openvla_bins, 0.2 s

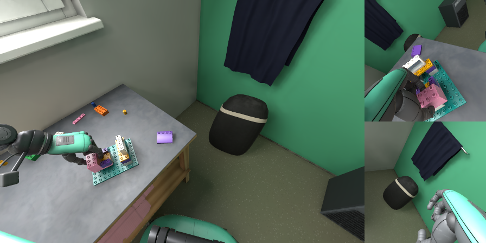R 357 -24 191, 5 61 79, 21 -78 59, 28, tips 16 17 107, 16 76 108, 7 43 74, -10 40 66, -22 40 59. L -307 130 484, 3 62 78, -89 38 -26, 17, tips 15 -24 124, 15 -68 125, 7 -45 63, -10 -43 56, -22 -42 51. Base. Head 12 40. Camera 508, -5 -61 -79

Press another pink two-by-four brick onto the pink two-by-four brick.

128 128 128 128 128 128 74 128 128 128 128 128 128 128 128 128 128 128 128 128 128 128 128 128 128 128 128 128 55 128 132 128 128 124 128 128 128 129 128 128 128 128 128 128 128 128 128 128 128
